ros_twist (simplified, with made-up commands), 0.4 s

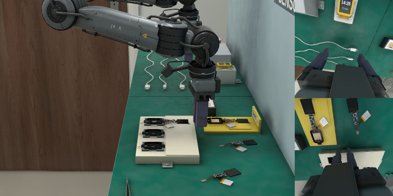R 462 -341 51, -1 0 -100, 13 -99 0, 21. L 451 104 109, 0 0 -100, 0 -100 0, 94. Base. Camera 366 -1435 521, -3 94 -35, 100 3 -1

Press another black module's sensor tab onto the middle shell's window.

right_twist: {linear: {x: 0.196, y: -0.077, z: -0.024}, angular: {x: 0.00, y: 0.00, z: 0.22}}
right_gripper: {position: 0.021}
left_twist: {linear: {x: 0.000, y: 0.000, z: 0.000}, angular: {x: 0.00, y: 0.00, z: 0.00}}
left_gripper: {position: 0.094}
cmd_vel: {linear: {x: 0.000, y: 0.000}, angular: {z: 0.000}}
